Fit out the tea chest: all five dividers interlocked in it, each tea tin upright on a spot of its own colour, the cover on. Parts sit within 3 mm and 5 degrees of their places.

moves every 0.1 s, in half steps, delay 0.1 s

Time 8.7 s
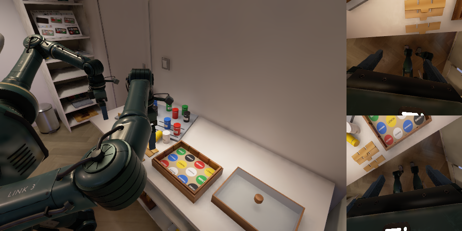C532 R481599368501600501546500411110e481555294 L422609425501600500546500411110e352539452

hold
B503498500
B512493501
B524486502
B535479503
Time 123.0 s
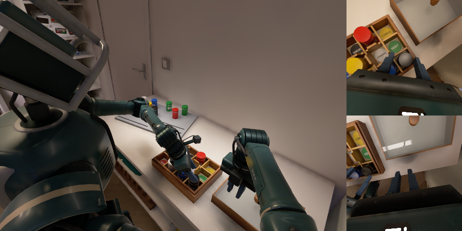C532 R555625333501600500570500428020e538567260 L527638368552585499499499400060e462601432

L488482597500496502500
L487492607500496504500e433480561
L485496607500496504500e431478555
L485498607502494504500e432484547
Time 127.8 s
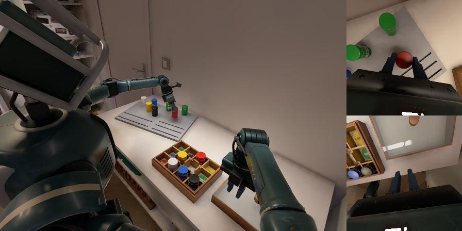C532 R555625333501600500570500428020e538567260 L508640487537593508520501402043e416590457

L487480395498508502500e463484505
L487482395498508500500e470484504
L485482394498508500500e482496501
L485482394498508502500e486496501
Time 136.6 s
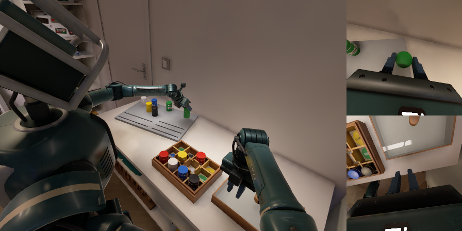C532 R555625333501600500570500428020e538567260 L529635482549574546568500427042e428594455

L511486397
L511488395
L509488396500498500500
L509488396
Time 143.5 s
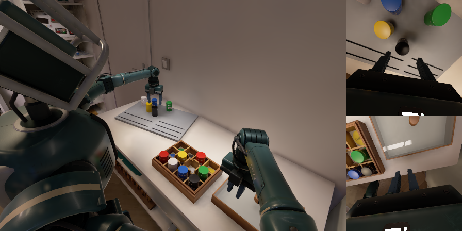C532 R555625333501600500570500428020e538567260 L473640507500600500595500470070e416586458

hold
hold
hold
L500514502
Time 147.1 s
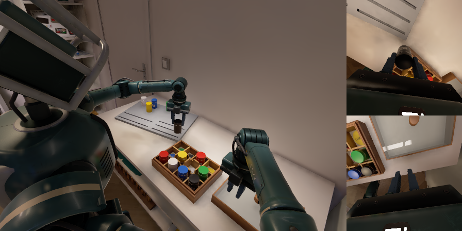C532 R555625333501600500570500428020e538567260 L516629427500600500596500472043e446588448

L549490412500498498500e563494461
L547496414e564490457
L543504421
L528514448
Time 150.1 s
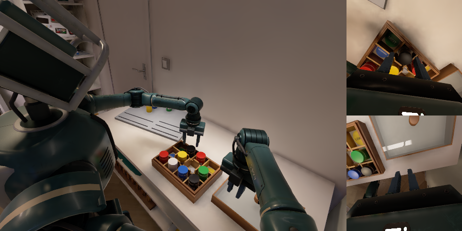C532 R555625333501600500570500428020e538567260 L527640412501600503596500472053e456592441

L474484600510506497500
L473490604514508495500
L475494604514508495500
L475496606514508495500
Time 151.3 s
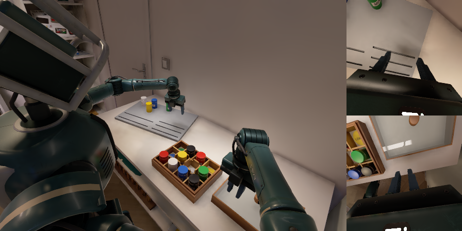C532 R555625333501600500570500428020e538567260 L509635483516593533589500455070e425586456

L475494604515508493500
L475498604515508493500
L476498602513508491500
L476500602513508491500
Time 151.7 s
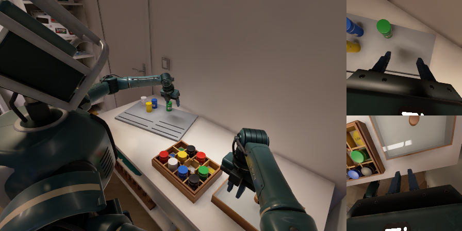C532 R555625333501600500570500428020e538567260 L503635507524588541586500449070e420586457

L476506598511506493500
L479516589506504497500
L487522563
L493526536502500498500
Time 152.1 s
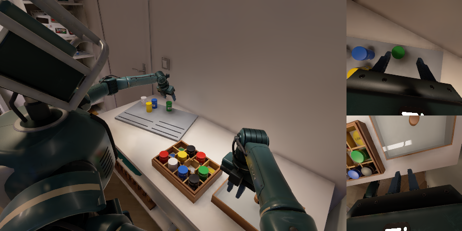C532 R555625333501600500570500428020e538567260 L499637525528585544584500446070e423588457

L499516514
hold
L502500498
hold
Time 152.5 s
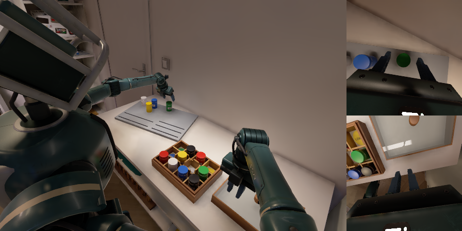C532 R555625333501600500570500428020e538567260 L498640527528585545584500446070e424589456

L500502500
L500514498
L500526496
L502534498e506506498
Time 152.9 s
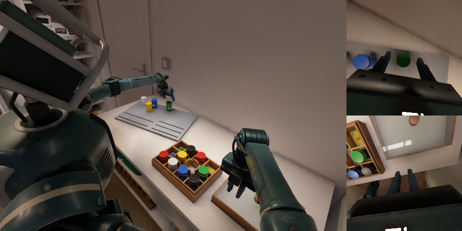C532 R555625333501600500570500428020e538567260 L498643527528585545584500446070e424590456

L502534500500500500460
L500526500500500500460
L498518500500500500460
L500508500500500500460
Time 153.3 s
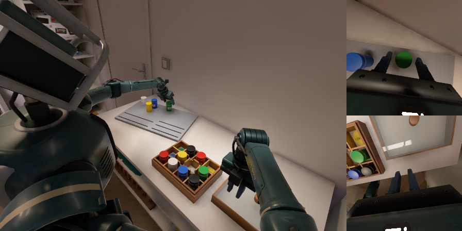C532 R555625333501600500570500428020e538567260 L498648527528585545584500446055e425592456

L500502500500500500460
L500500500500500500460
L500500500500500500490
L500500500500500500490
L500500500500500500490
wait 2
L501482490
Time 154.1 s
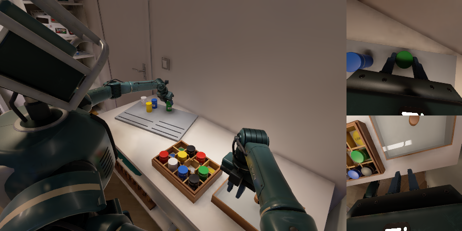C532 R555625333501600500570500428020e538567260 L498649527528585545584500446043e425592456

L504464476500502500500
L508458447500508500500
L515462417500516500500
L518470399498524500500
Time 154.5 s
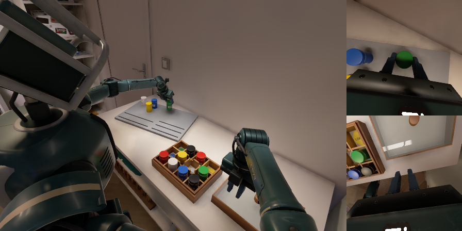C532 R555625333501600500570500428020e538567260 L500642518530585544582500443043e417589457

L519476393498530500500
L519480391500532502500e466486503
L519482391500534502500
L521484389498536500500
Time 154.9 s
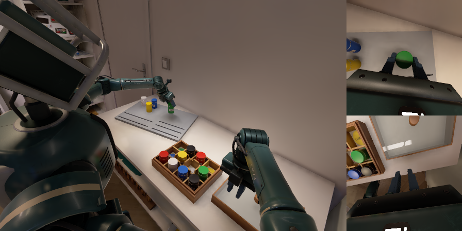C532 R555625333501600500570500428020e538567260 L505636492540585535565501424043e409586458

L521484389498534500500
L521484389498534500500
L521484387498534500500
L521484391500534500500
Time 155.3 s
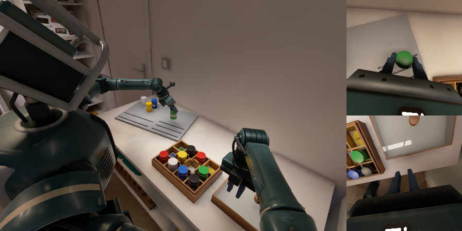C532 R555625333501600500570500428020e538567260 L509632468548585523543500410043e408586458

L521484389500534500500e516492501
L519482389498534502500
L519482391498534502500
L521486391500534500500
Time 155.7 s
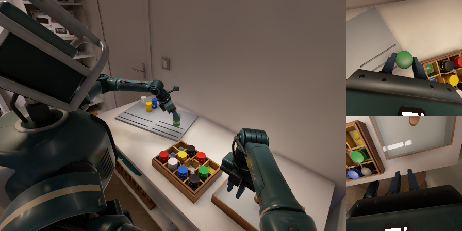C532 R555625333501600500570500428020e537568260 L513629446551585511522500402043e413586458

L521490393500532500500
L518494397500524500500
L516502407500514500500
L511514439498506500500
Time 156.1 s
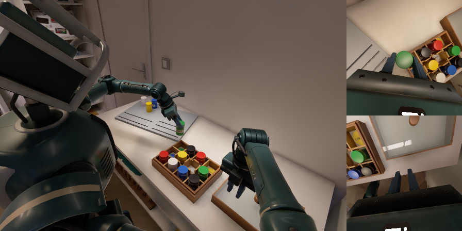C532 R555625333501600500570500428020e537568260 L517627423552585501501500400043e423587457

L506522470
L501516490500502500500
hold
L500500500500500500500
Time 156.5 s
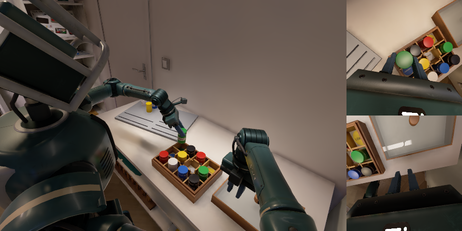C532 R555625333501600500570500428020e537568260 L518630416552585499499500400043e426589456

hold
L500502500
L500514500
L500532500500500498500e498506498
L500546500
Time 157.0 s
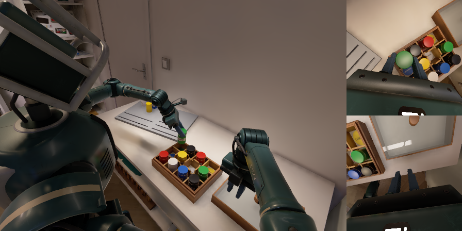C532 R555625333501600500570500428020e538567260 L518634416553585499499500400043e425590456

L500554500500500498500
L500556500
L500552500
L500538500
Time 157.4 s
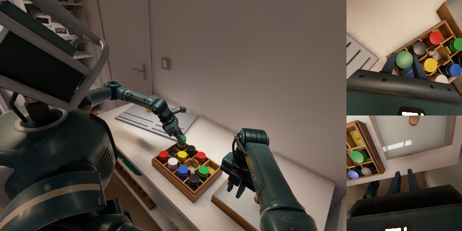C532 R555625333501600500570500428020e538567260 L518646416553585499499500400043e424595455

L500522500
L500508500
L498502498500500500510
hold
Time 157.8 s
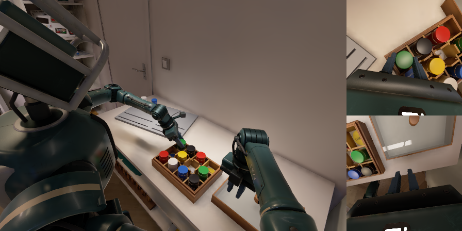C532 R555625333501600500570500428020e538567260 L518649416553585499499500400043e424596455

L500502500
hold
L500500500
hold
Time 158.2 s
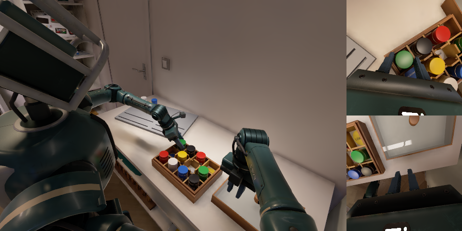C532 R555625333501600500570500428020e538567260 L518649416553585499499500400053e424596455

hold
L500478500
L498456502
L490448519
L479452540500498502517
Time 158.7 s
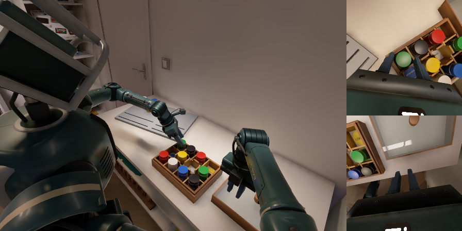C532 R555625333501600500570500428020e538567260 L517641418553584499499500400053e423593456

L465466565500488504500
L455480585500480506500e439472511
L450492592499472508500
L452496590499466508500
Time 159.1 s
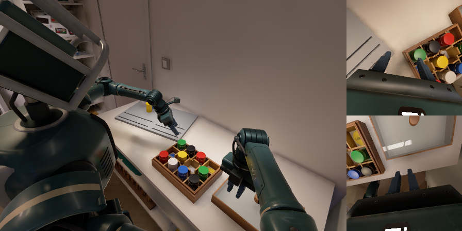C532 R555625333501600500570500428020e538567260 L508636435550587506513500401070e411587458

L453500588497464510500
L453498586497464510500
L453498586497464510500
L453498586497464510500
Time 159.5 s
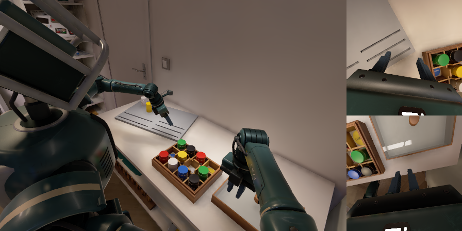C532 R555625333501600500570500428020e538567260 L497635454540590517540499408070e402585458

L453498586495464510500
L453498586495464510500
L455498587495464508500
L455498587493464507500
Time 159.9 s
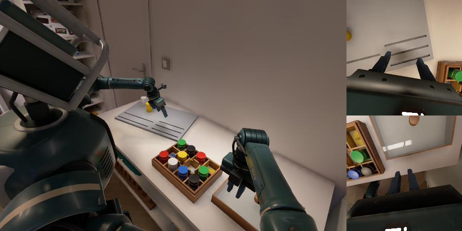C532 R555625333501600500570500428020e538567260 L486635476527594523566500425070e397584458

L453498586493464507500e490490499
L453498586493464507500e496490500
L453498586493464507500e502496500
L455500587494466505500e512500503
